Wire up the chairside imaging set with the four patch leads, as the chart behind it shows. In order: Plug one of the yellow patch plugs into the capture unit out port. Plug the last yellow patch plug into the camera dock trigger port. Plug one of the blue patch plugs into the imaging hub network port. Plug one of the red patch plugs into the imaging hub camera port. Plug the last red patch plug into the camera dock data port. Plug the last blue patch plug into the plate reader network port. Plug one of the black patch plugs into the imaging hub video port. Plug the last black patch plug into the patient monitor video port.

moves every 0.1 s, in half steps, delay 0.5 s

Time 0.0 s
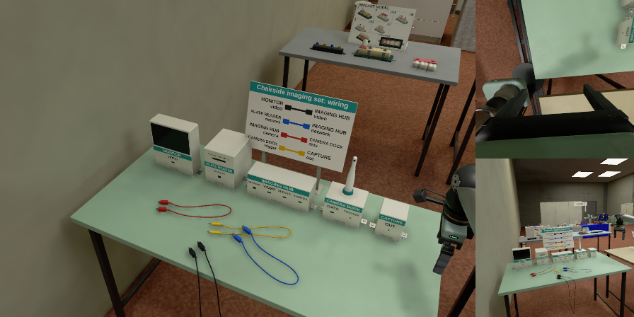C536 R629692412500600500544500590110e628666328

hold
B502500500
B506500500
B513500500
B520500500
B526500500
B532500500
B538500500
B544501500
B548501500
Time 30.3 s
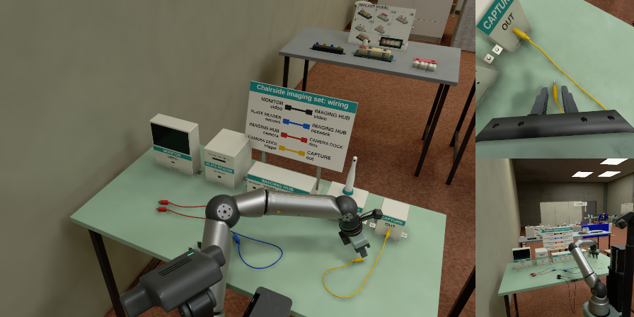C536 R606754467542591508519499402026e492693450

R499522502
R500514500
R500506500
hold
hold
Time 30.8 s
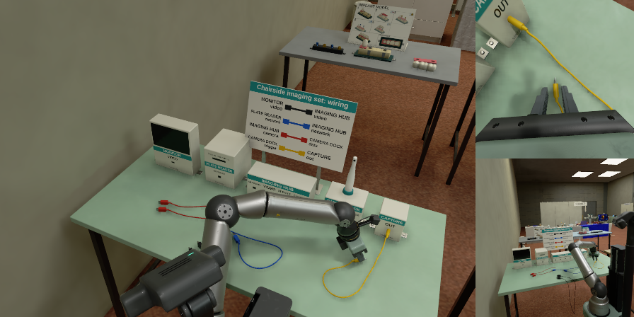C536 R604761467541591509520500402026e492694451

R500498500500500500492
hold
hold
hold
R500502500501500498493
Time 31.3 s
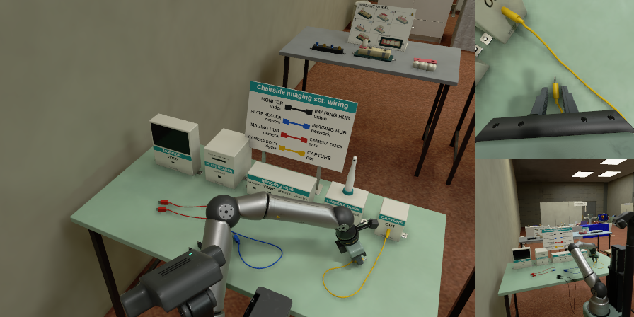C536 R604764468541591509520500402026e492695451

R500506500
R500506500500500500497
R500508500
R500510500
hold
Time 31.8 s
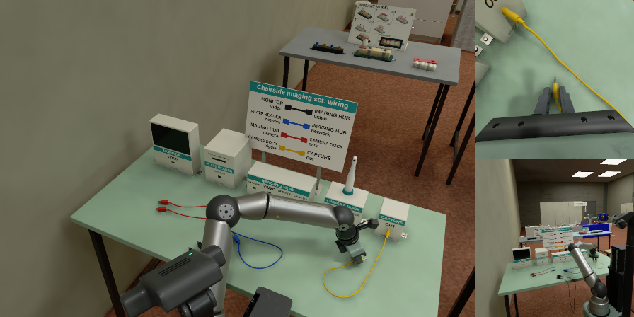C536 R604764468541591509520500402011e492694451

hold
R499484502499496502495e498500499
R498458503499492502500
R495432506500478500500
R490426513500462500500
R484430518500454500500
R478444526500452500500
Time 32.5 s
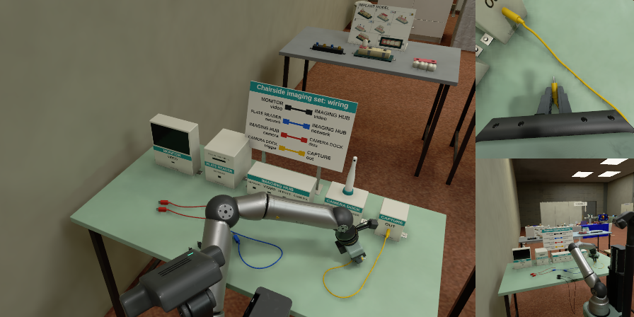C536 R604764468542590509521500402010e492694451

R469466537500452500500e500472464
R464490548502450501500e501482476
R469512557502450501500
R483524558501452498500
R501536564501456498500
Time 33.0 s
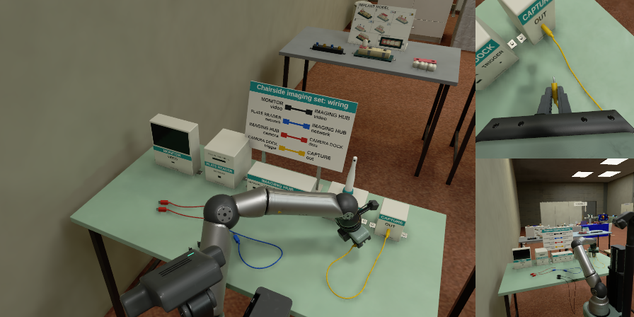C536 R601747471537591521549500413010e492686442

R517540566500462500500
R524536561502478501500
R524526548
R514514528
hold
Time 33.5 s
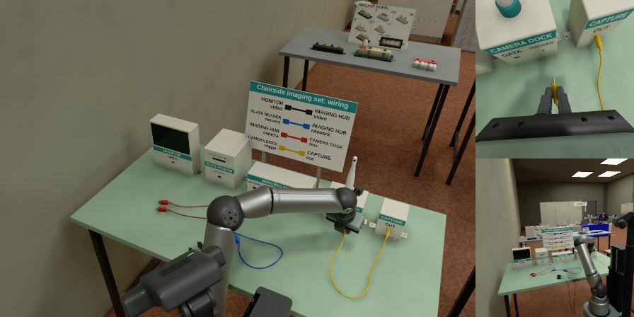C536 R594748485524590536583500445010e494681436

hold
hold
R506500505498500499500
R511500511
R510502513
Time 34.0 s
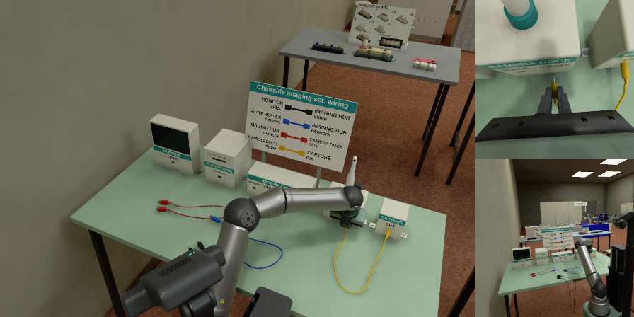C536 R599755498518590539590501456010e505690443

R507500510
R506500509
R504500508
R504500508
R504500508
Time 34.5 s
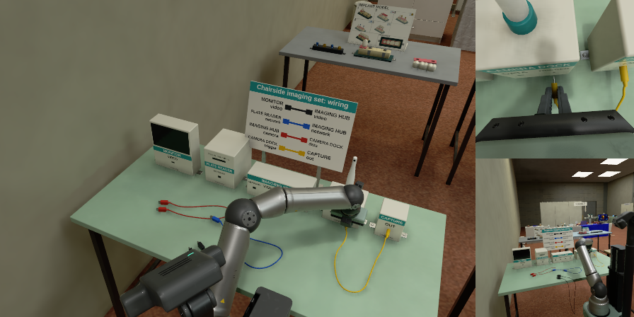C536 R601755500519590538590500456010e506691444

R504500511
R506500512
R506500512504498498500
R506502512
R506502515504500498500
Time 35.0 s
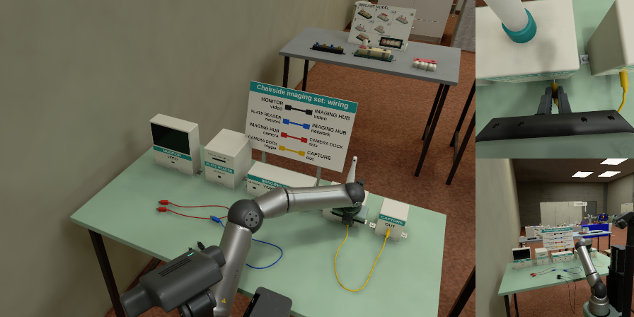C536 R602755502519590538590500456010e508693445

R507502518
R508500519504500498500
R508500516504500498500
hold
R507502518
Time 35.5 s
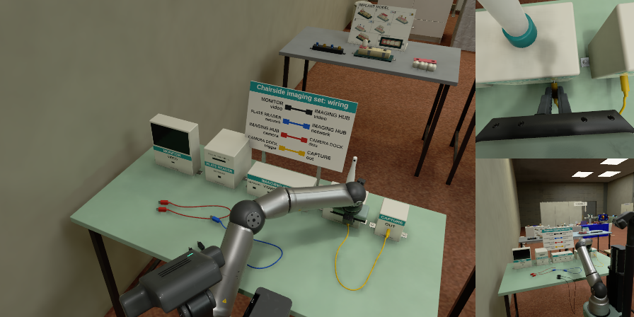C536 R603755503518590539590500457010e509694445

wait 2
R502502507
R498502499e486492499
R497502498
R497502498500500500516
hold
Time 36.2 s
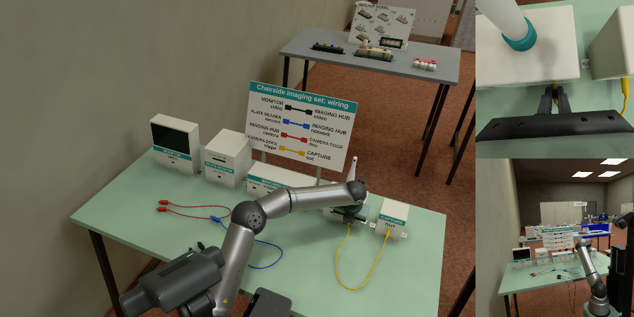C536 R603755504518591539590501457010e510695446

hold
hold
R500496500
R499486494
R494474488
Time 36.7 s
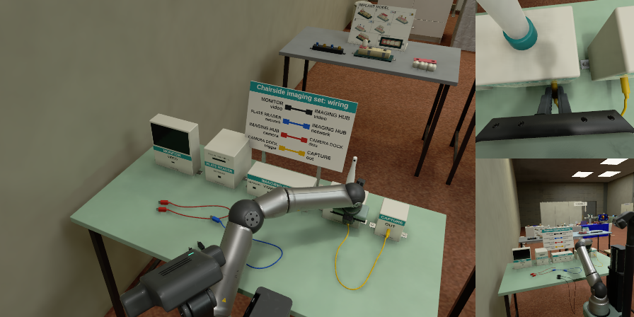C536 R603755504520589541590500457010e508694446

R483462482
R470450480500498500500
R447438477500490500500
R425436480500482500491
R408452492500476500500
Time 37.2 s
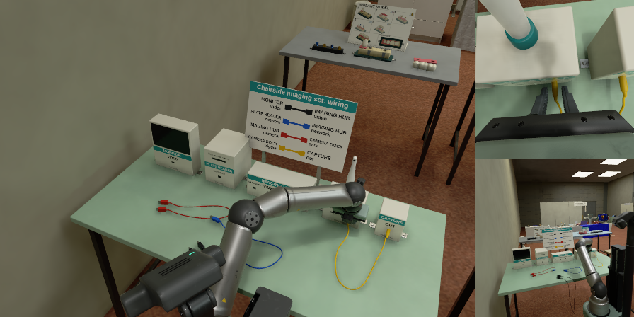C536 R603753503519589540590500457026e508693445

R400474506497472500500e445464460
R398490515497470500500e451472465
R398498518499468502500e458474463
R400500519499468502500
R400500519497466500500
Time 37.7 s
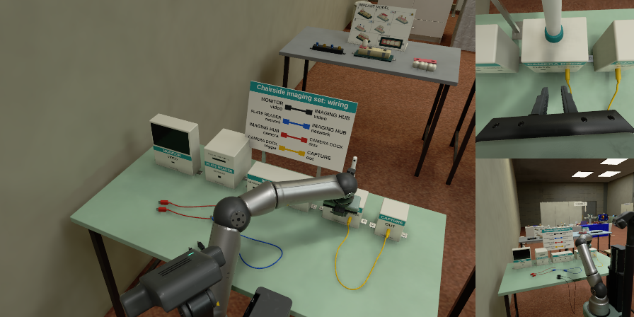C536 R589738497516589543594500465017e499683436

R400500519499464502500
R403500519499464502500
R404500517500464500500
R404500517500462500500
R404500517497462500500
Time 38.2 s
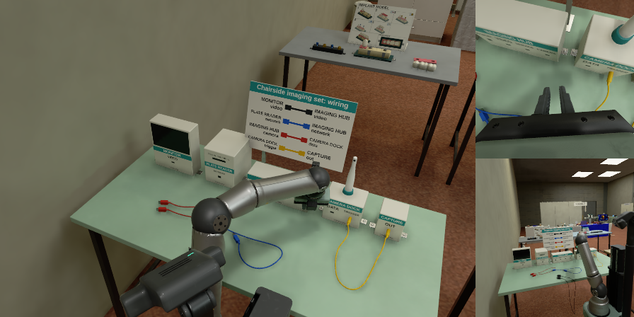C536 R560736502503590544600499495017e486674425

R404502517497464500500
R402500516500464500500
R401500517500464500500
R401502517500466500500e480500500
R401504517499466502500
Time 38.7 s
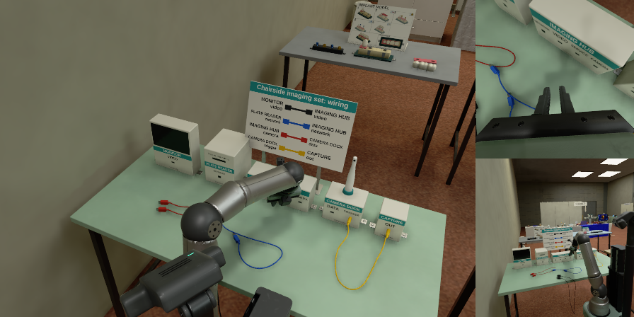C536 R533736506488590542596499530017e481670416

R399514516497468500500
R404528517500470500500
R412550513500474500500
R424566510500478500500
R442564506500484500500
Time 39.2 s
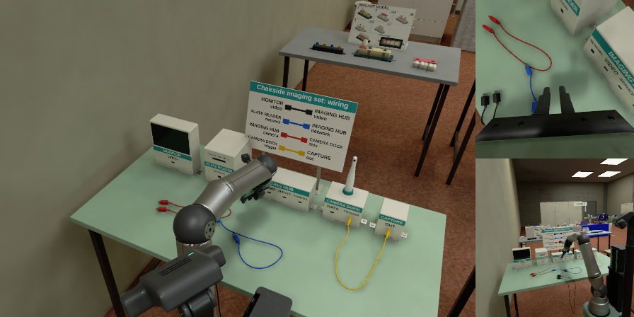C536 R506736511475590535580499560017e477669413

R466552502500490500500
R484528501
R494510501
hold
hold
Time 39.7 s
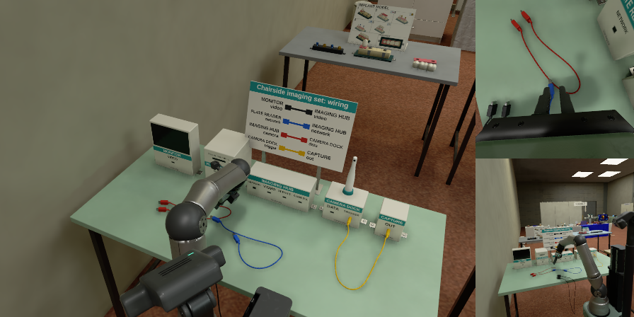C536 R482749515468591526562500578017e472670417

R508510493500498500505
R515524487500496500500
R515528487499496502500
R509528492500496503500
R504526495
R501520498
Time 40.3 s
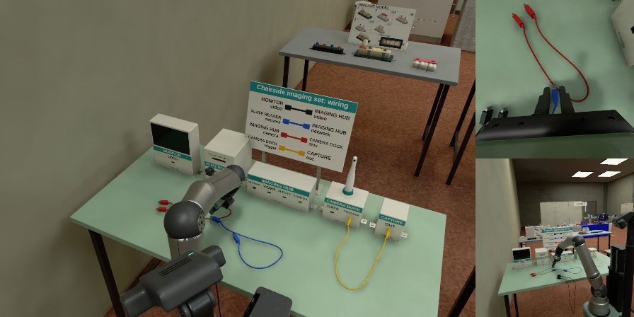C536 R479754515467591525560500580017e470672419

R500512500
hold
hold
R500500500498500499489
hold
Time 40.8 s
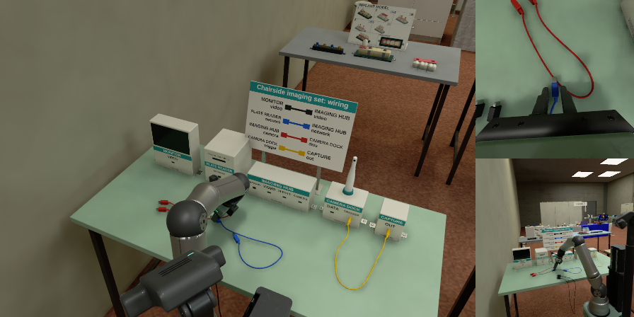C536 R482761512465590524558500582022e471672421

hold
hold
hold
hold
R498500499
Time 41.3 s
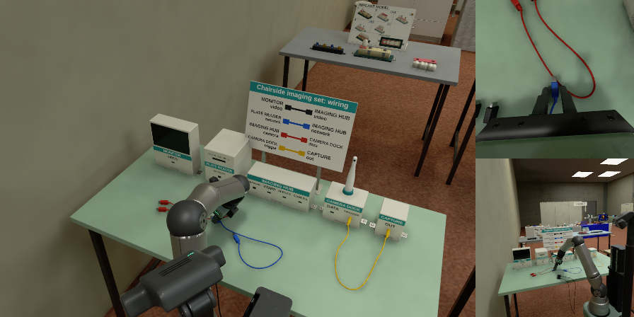C536 R482763512465591524557500582013e471673422

R495496494
R491494483
R483500469
R478506463
R484510475
R496508492500500500505
hold
R500502500
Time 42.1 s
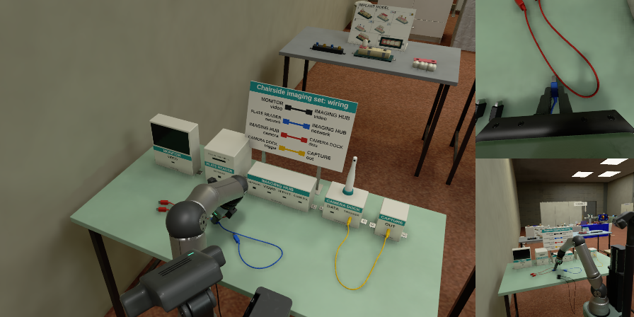C536 R480762510465591524557501582013e471672420

hold
R500498500
R500490500
R500478500
R495458504
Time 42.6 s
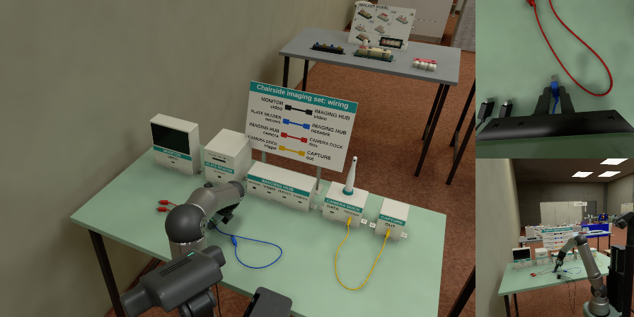C536 R478764505465591524557500582018e472670415

R490444507
R492462504
R499488502
hold
R500500500
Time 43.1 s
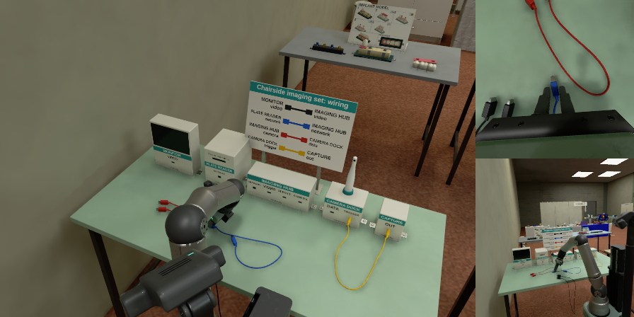C536 R477760505465591524558500582018e472669414

R498502499504498498500
R501508496519494489500
R502514491534492478500
R500516490538490476500
R500518493537490478500
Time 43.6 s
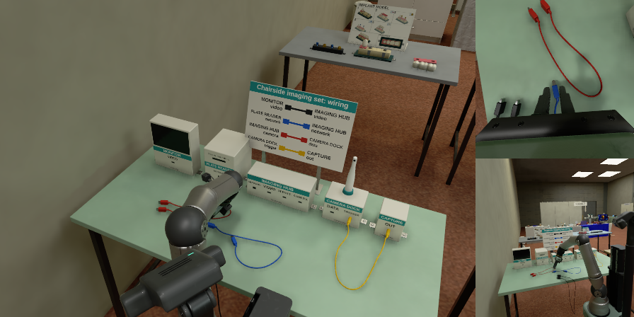C536 R476754506465591524557500582018e472668411

R501518496534490478500
R501518496530492480500
R501518498517496488500
R501518498
R500518500
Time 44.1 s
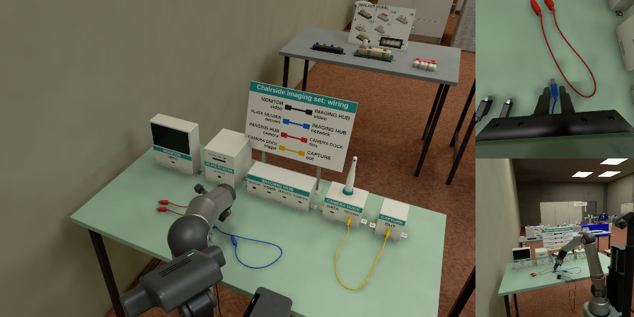C536 R476757505476587544550472582018e476665401

R502514501
R502508504
R504504508
R506506509
R506506509499500502500
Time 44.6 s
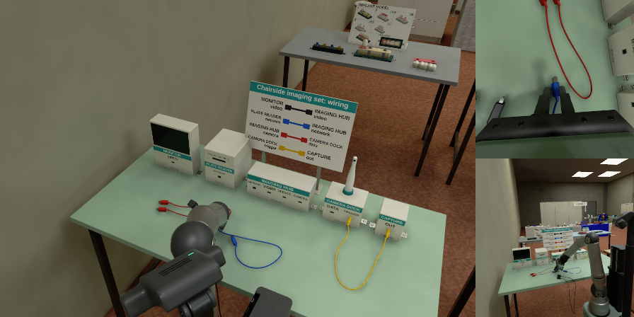C536 R476762504483580557541453578018e478664395

R504506508487500507500
R504506508475500513495
R504506508471500515500
R506502509471500515500
R504502508471500515500e477518556
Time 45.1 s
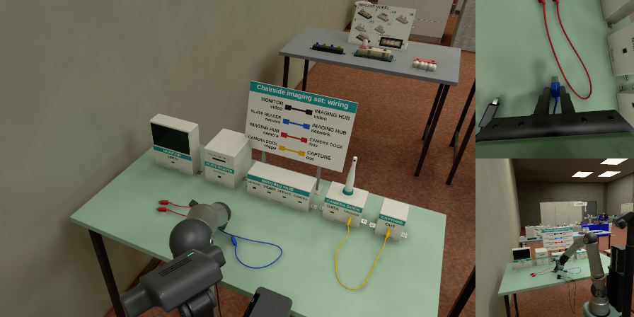C536 R477763506483580558541452578018e477665398

R504504505471500515500e480520555
R502504504473500515500
R502506504475500513500
R500510503484500508500
R500514500
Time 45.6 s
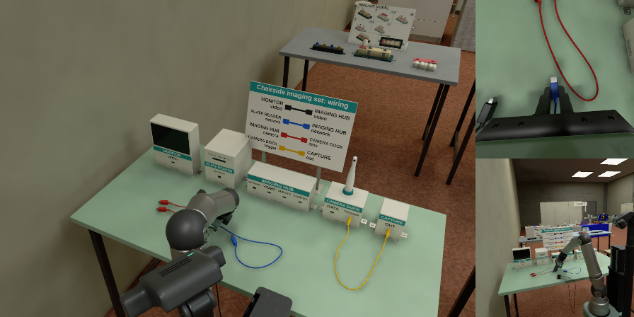C536 R479764508473588539546477586015e473667408

R500512500
hold
hold
R499484502500504500493
R502458504500510500493
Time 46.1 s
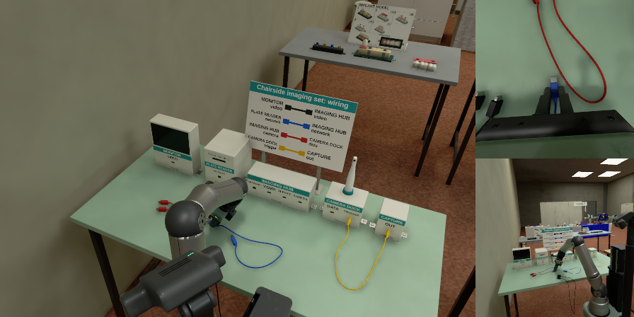C536 R479764509463591520547500588015e470672421

R504438508500526500493
R507434513500542500500
R511440516500550500500
R511448519500552500500
R515456524500554500500
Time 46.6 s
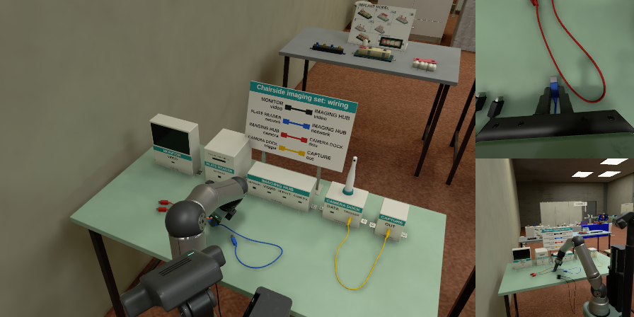C536 R479762509463590521549500587014e471672421

R520464530500556500500
R523476535500556500500e474506508
R525486539500556500500
R526492542501556498500
R527498543501556498500
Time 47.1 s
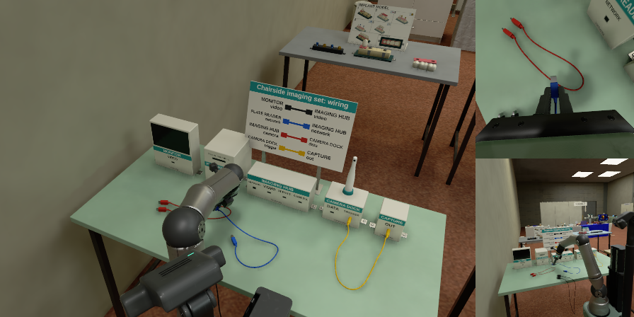C536 R482746513475590534581500559014e471668411

R526502545500554500500
R529502547500554500500
R532502550500552500500
R533502553500548500500
R528502552501534498500
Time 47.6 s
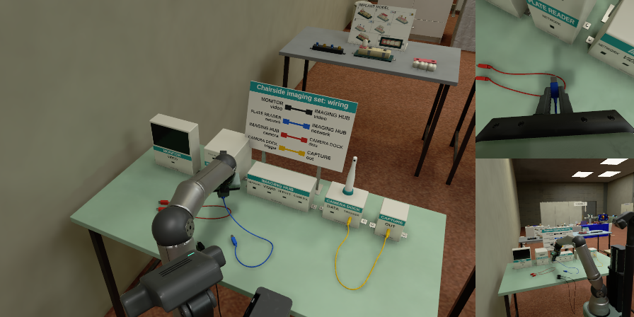C536 R488741524496590542600500510014e464670413

R522500544501520498500
R513500525
hold
hold
R500500500
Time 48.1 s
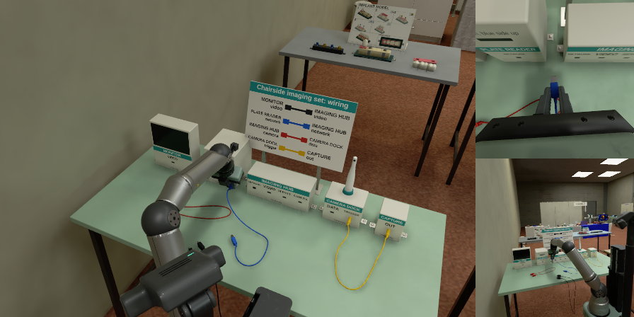C536 R497741537516591539593500462014e453681429

R503502500
R511510496
R520520493
R531532489e505500504
R540540488500502503500e510502507
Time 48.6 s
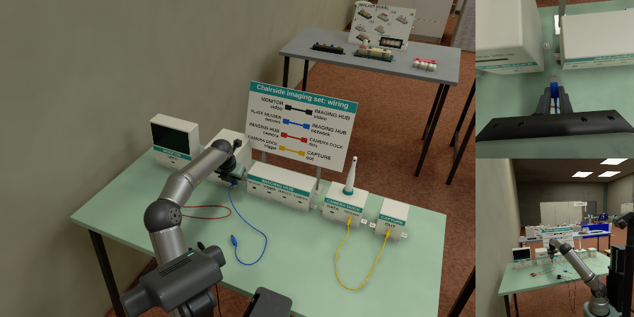C536 R499741542519590538590499457014e453685436

R544542488
R543540493
R536530502
R526520509
R513508513
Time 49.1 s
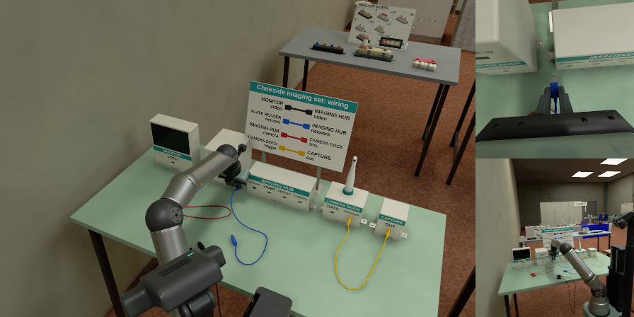C536 R504747540519590538590500457014e453685437

R506502512
R504500511
R506500509
R504500508
R504498508
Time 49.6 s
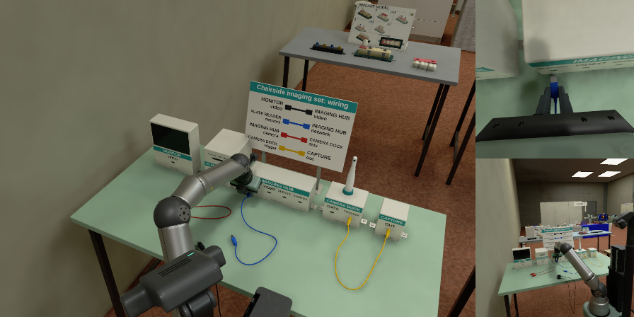C536 R514755540518591538590500456014e458687441

R504498508
R506502512
R505502514503500500500
R505502514504500498500
R506502515
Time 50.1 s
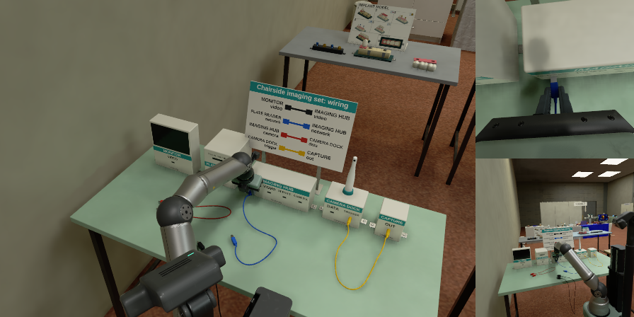C536 R515755543518591538590500456014e459689443

R508502519507500498500
R510502520
R508502519
hold
hold
